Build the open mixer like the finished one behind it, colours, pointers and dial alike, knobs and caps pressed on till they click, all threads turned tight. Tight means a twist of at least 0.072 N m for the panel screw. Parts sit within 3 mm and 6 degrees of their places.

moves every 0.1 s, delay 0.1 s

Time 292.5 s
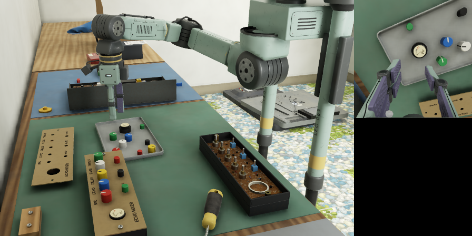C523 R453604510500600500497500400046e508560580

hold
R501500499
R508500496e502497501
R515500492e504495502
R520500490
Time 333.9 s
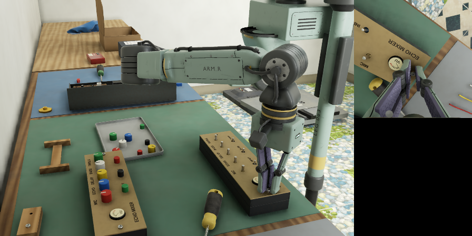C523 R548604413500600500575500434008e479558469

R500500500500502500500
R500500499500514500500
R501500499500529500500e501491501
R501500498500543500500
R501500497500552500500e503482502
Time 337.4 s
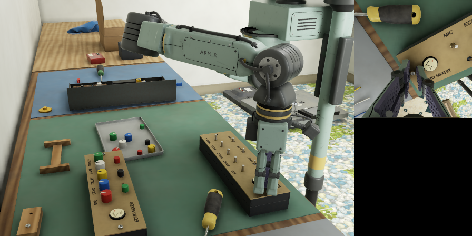C523 R545603412500600500506500600012e480543475

R501498497500444500500
R501499497500443500500
R502500497500443500500e499518491
R502500497500442500500
R503500498500442500500
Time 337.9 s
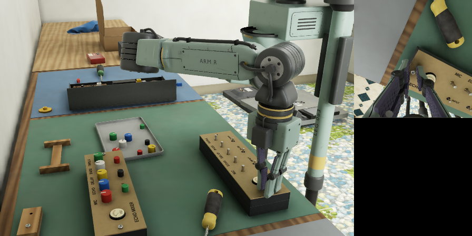C523 R546603411500600500417500556012e479552470

R503501499500441500500e501516492
R503501500500442501500e501509494
R503500501500443501500e501495499
R503500501500444500500
R503500502500443500500e500502499
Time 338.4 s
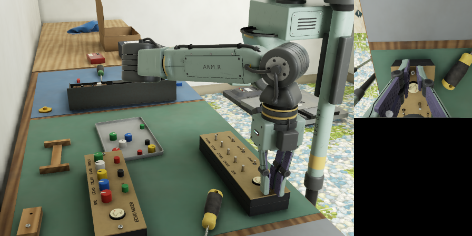C523 R548603411500600500411500454012e479557468

R503500502500442500500e500495501
R502499503500443500500e500498501
R501500503500442500500e500500501
R500500503500442500500e500497502
R500500503500442500500
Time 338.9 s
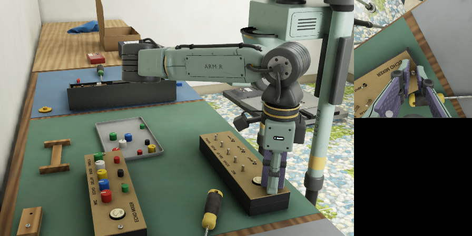C523 R549603412500600500497500400012e479556468

R499501503500443500500e499501502
R499503502500447500500e499495504
R499503502500457500500
R499503501500470500487
R499502500500486500500
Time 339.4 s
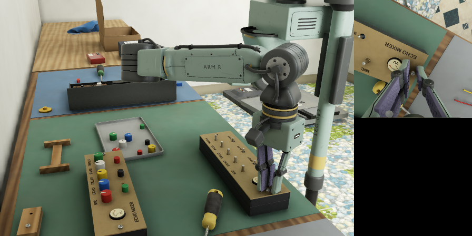C523 R548604413500600500573500432012e479558469

hold
hold
hold
hold
hold
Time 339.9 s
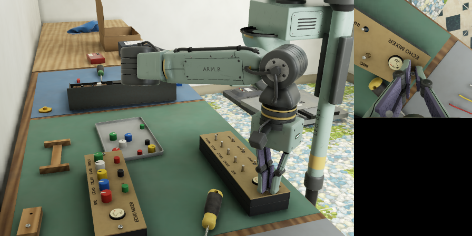C523 R548604413500600500575500434007e479558469

hold
R501499500500508500500
R501499499500521500500e501491501
R502500498500536500500
R502499498500548500500e502484502
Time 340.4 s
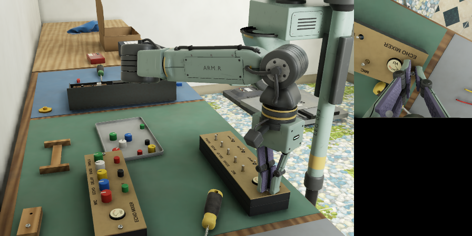C523 R548604413500600500552500415007e479555469

R501500497500554500500
R501500497500557500500e502482504
R500500497500558500500e504479504
R500500497500557500500
R499500497500557500500e504480505
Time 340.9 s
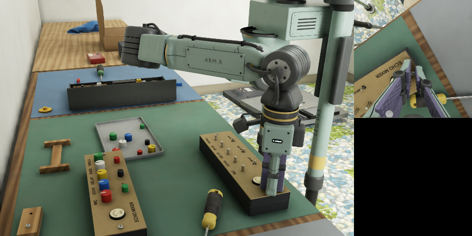C523 R548604411500600500453500412007e481546471

R498500497499557500500
R498500498499557500500e500496503
R498500498500557500500
R497500499500557500500e499503500
R497500499500559500500
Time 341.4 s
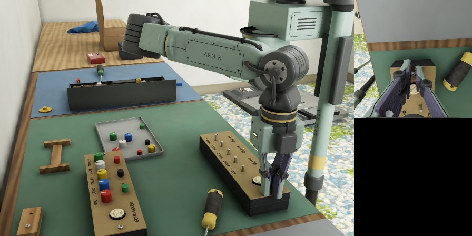C523 R547604411500600500400500498007e481542472

R497500500499558500500e498502503
R497500501499557500500e498503503
R498500501500556500500
R498500502500558500500e499501502
R498500502500558500500
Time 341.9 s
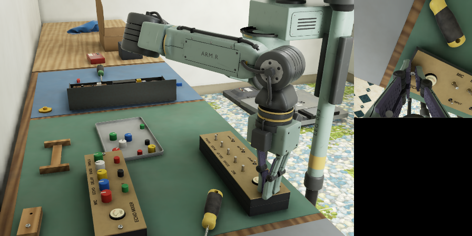C523 R546604411500600500450500587007e481541474

R499500502500557500500e498503502
R500500502500552500500
R500500502500544500500
R500500501500529500500
R500500501500514500500
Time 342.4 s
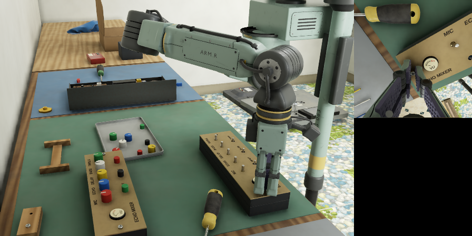C523 R546604413500600500531500595007e481539476

hold
hold
R500500500500500500510
R500500500500500500505
R500500500
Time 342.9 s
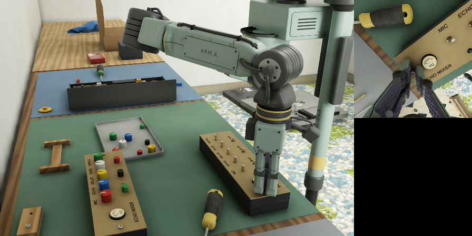C523 R546604413500600500535500594014e481539476

hold
R500500500500497500500
R500498499500486500500
R500497498500471500500
R500497497500458500500
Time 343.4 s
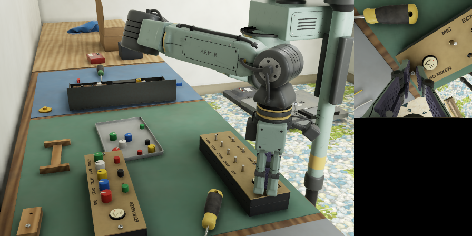C523 R546603412500600500514500599012e480541475

R500497497500447500500
R500498497500443500500e497519493
R501500497500442500500
R502500498500442500500e499517492
R503500498500442500500
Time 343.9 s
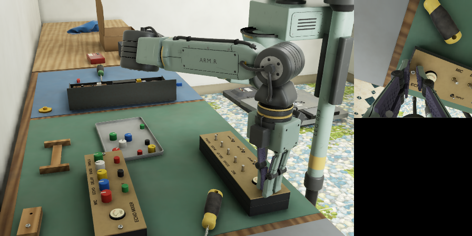C523 R546603411500600500423500564012e479552471

R503500499499442500500
R503501499500442500500e500516493
R503500500500442501500e501500497
R503500501500443501500e501495499
R503500502500442500500e501501498
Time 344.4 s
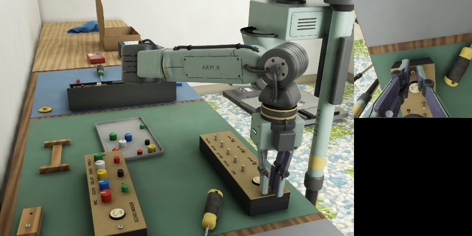C523 R548603411500600500407500464012e479556468

R503500502500442500500e500496501
R502500502500442500500e500497501
R501500502500443500500e500504499
R501500502500443500500e500498501
R501500503500442500500e499498502
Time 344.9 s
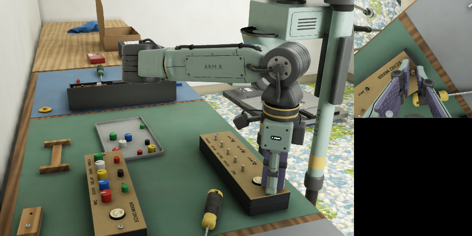C523 R549603412500600500486500401012e479556468

R500500504500442500500e499504501
R499501503500444500500e498499504
R498503502500453500500e499497504
R499504502500463500487
R499503501500479500500
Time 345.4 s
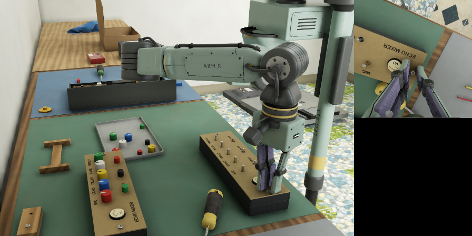C523 R548604413500600500571500429012e479557469

hold
hold
hold
hold
hold
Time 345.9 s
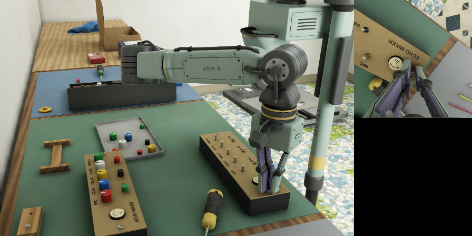C523 R548604413500600500575500434007e479558469

hold
R500500500500502500500
R501500499500514500500
R501500498500529500500
R502500498500543500500e502486501
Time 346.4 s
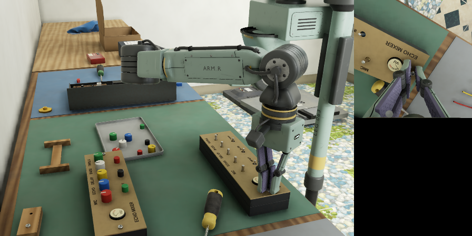C523 R548604413500600500560500420007e479557469

R501500497500552500500
R501500497500556500500e503480503
R500500497500557500500
R500500497500558500500e504479504
R499500497500557500500
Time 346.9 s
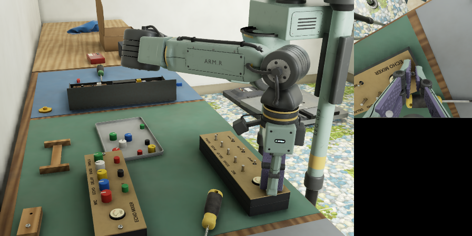C523 R548604411500600500463500407007e480547471

R498500497500558500500e505479505
R498500497500558500500e502490503
R498500498500557500500e500498502
R497500499500558500500e500498502
R497500499500557500500e499502501
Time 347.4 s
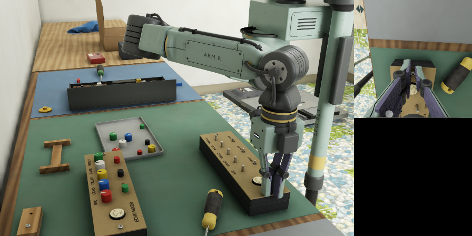C523 R547604410500600500401500487007e481541473

R497500500500558500500
R497500501500558500500e498503502
R498500501500557501500
R498500502500558501500e499502501
R498500502500558500500e499501503
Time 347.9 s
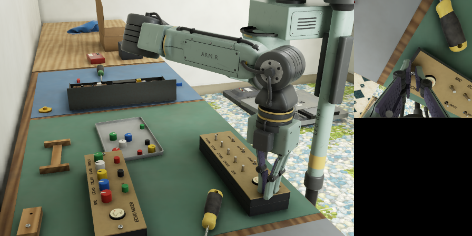C523 R546604411500600500440500580007e481542474

R499500503500558500500
R500500503500556500500e499499503
R500500502500549500500
R500500502500538500500
R500500501500521500500
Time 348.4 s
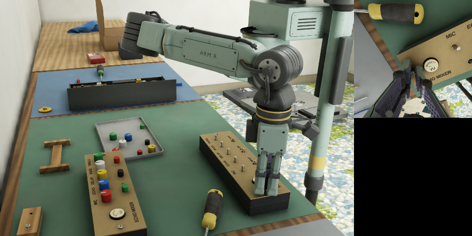C523 R545604412500600500529500596007e481540476

hold
hold
R500500500500500500510
R500500500500500500505
hold
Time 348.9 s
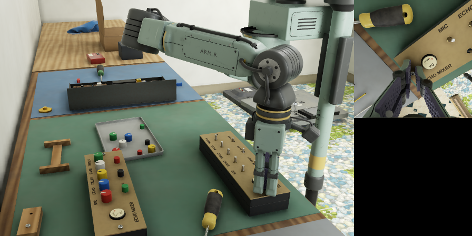C523 R545604413500600500535500594013e481539476

hold
R500500500500498500500
R500498499500486500500
R500497498500471500500
R500497497500457500500
